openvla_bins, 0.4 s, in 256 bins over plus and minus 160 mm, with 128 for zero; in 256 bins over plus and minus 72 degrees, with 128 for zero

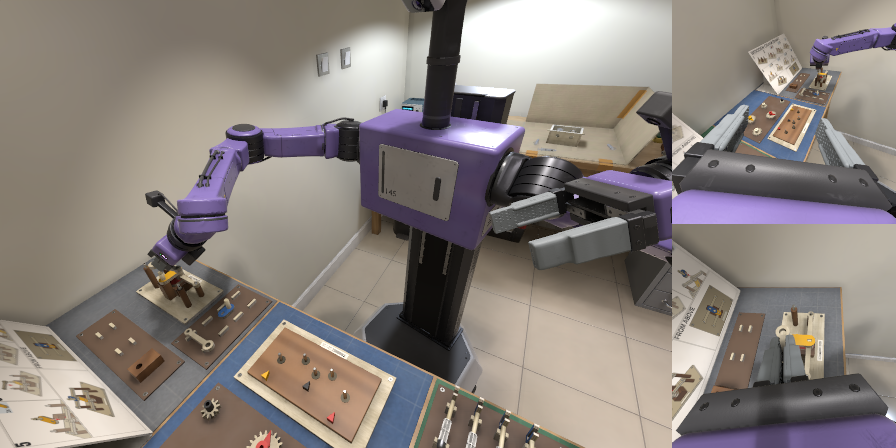R -372 81 643, -68 46 57, 28 -56 78, 8. L 205 11 331, -92 31 22, 12 -31 94, 94. Base. Camera 537, -7 -82 -57

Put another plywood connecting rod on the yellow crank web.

125 139 137 129 139 136 0 128 128 128 128 128 128 255 128 128 128
